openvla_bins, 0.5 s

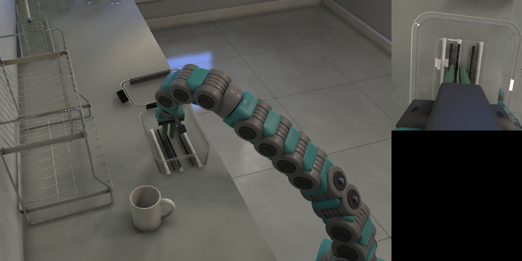R -89 16 1382, -10 54 83, 95 -21 25, 12. Camera 1699, 0 -77 -64

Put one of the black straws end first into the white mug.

128 130 130 128 128 128 38
